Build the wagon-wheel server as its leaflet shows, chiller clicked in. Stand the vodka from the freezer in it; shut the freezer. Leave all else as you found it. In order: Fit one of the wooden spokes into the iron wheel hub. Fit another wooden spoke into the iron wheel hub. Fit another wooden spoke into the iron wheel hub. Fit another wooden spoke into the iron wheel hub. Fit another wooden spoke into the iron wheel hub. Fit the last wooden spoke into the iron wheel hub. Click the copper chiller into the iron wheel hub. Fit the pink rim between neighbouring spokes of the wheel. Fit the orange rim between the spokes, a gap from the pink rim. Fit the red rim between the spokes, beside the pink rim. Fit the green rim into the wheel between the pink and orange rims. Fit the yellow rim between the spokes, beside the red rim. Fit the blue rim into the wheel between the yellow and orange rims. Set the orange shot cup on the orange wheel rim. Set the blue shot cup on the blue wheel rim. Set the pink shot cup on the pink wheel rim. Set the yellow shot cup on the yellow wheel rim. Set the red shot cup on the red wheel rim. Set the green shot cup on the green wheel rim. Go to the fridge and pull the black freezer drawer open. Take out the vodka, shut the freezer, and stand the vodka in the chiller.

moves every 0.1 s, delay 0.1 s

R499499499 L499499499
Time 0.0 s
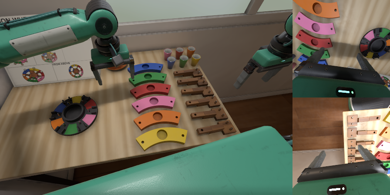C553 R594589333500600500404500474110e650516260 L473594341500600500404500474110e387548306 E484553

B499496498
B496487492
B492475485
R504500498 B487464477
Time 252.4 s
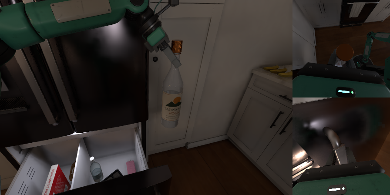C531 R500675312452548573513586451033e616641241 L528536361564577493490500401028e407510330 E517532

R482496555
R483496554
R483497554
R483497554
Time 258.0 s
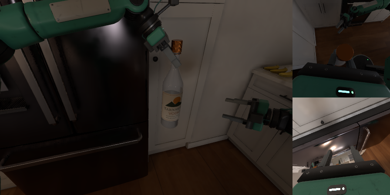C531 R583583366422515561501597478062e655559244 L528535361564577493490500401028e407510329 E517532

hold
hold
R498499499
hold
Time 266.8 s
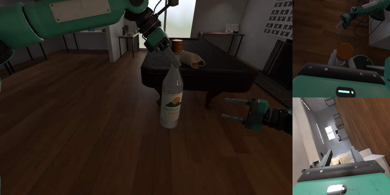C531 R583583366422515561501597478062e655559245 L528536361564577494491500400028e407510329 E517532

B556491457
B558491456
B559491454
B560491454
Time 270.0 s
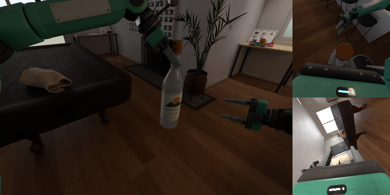C531 R583583366422515561501597478062e655559244 L528536361564577494491500400028e406510328 E517532

B530499483
B534499480
B538499478
B542499476
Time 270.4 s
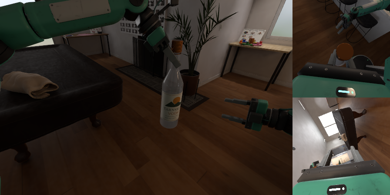C531 R583583366422515561501597478062e654559244 L528535361564577494491500400028e406510327 E517532

B545499474
B548499472
B551498471
B554498469
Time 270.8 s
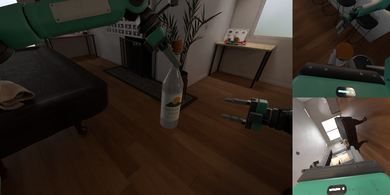C531 R583583366422515561501597478062e654559244 L528536361564577494491500400028e405510326 E517532

B557498467
B558498466
B559498466
B561498465
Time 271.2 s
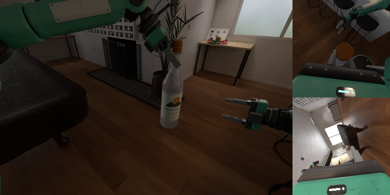C531 R583584366422515561501597478062e654559243 L528536361564577494491500400028e405510325 E517532

B562498465
B562498465
B562498464
B562497464
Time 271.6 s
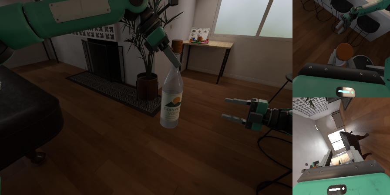C531 R583583366422515561501597478062e654559243 L528536361564577494491500400028e404510324 E517532

B561497465
B559498466
B558498466
B557498467
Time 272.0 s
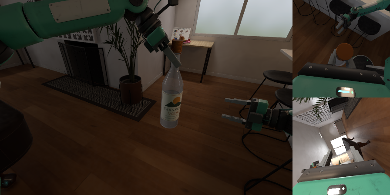C531 R583584366422515561501597478062e654559243 L528536360564577494491500400028e404510325 E517532

B555498469
B552499470
B549499471
B546499473
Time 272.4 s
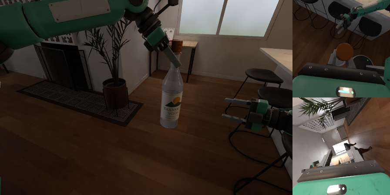C531 R583584366422515561501597478062e654559243 L528536360564577494491500400028e405510325 E517532

B543499476
B539499478
B536499479
B532499481
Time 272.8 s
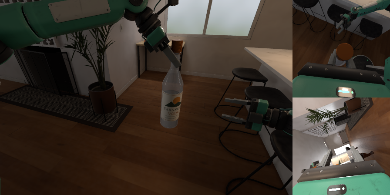C531 R583583366422515561501597478062e655559244 L528536360564577494491500400028e407510329 E517532

B527499484
B523499487
B518500490
B513500493
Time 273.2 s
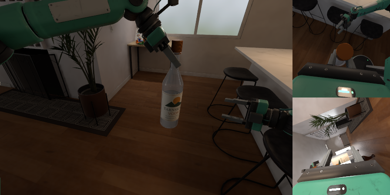C531 R583583365422514561501597478062e655559243 L528536360564577494491500400028e406510327 E517532

B508500495
B504500497
hold
hold
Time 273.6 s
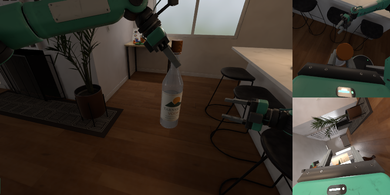C531 R583583365422514561501597478062e655559244 L528535360564577494491500400028e406510329 E517532

hold
hold
hold
B501500500
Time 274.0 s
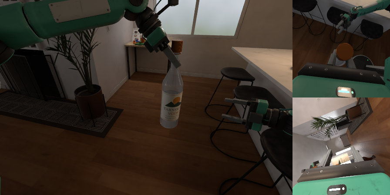C531 R583583366422514561501597478062e655559244 L528536361564577494491500400028e407510329 E517532

B503500500
B505500500
B508500500
B511500500
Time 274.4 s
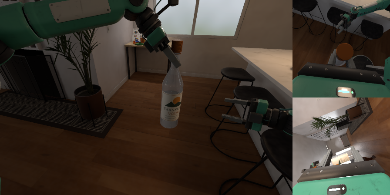C531 R583583366422514561501597478062e655559244 L528535361564577494491500400028e407510329 E517532

B513501500
B515501500
B518501500
B521500500
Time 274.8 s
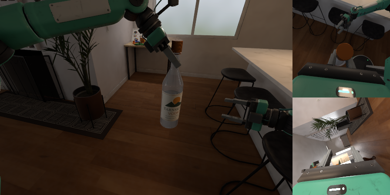C531 R583583366422515561501597478062e655559244 L528536361564577494491500400028e407510328 E517532

B523500500
B525501501
B527501501
B529501500
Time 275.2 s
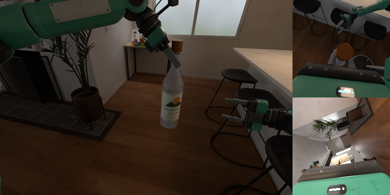C531 R583584366422514561501597478062e655559243 L528536361564577494491500400028e406510328 E517532

B531501500
B534501500
B536501500
B538501500
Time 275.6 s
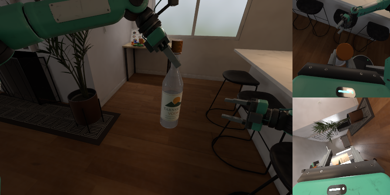C531 R583583366422514561501597478062e655559243 L528535361564577494491500400028e406510327 E517532

B540501501
B542501501
B544502500
B545502500
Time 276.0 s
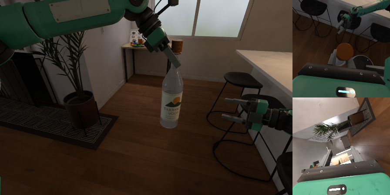C531 R583583366422515561501597478062e655559242 L528536361564577494491500400028e406510327 E517532

B547502501
B549501501
B551501500
B552501500
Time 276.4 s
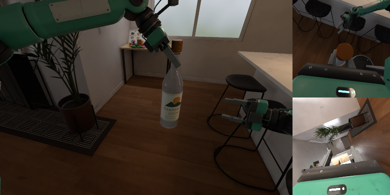C531 R583583366422515561501597478062e655559242 L528535361564577494491500400028e406510327 E517532

B553502500
B555502501
B556502501
B558502501
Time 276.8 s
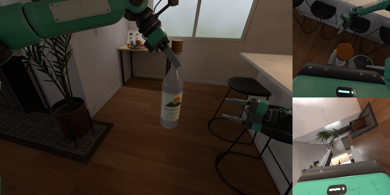C531 R583583366422514561501597478062e654559241 L528535361564577494491500400028e406510326 E517532

B559502500
B560502500
B561502500
B562502501
